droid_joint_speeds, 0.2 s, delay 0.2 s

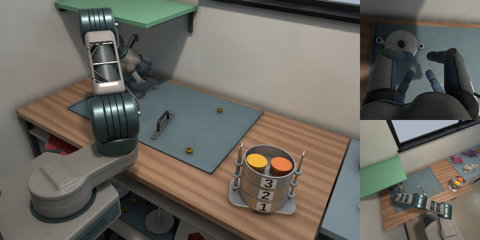R joints 12 -64 42 78 38 33 158, 689 277 104, 59 -8 -80, -58 -74 -35, 53, tips 0 -36 157, 35 0 157, 0 36 157, -36 0 157. Torso joints 584. Base. Camera -223 -524 667, 70 46 -55, 56 -83 2

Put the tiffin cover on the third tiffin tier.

[-0.24, 0.34, 0.31, -0.41, -0.06, -0.05, 0.00, 0.67, 0.000, 0.000, 0.000, 0.000, 0.000, 0.000, 0.000, 0.000, 0.000, 0.000, 0.000, 0.000, 0.000, 0.000, 0.000, 0.00]
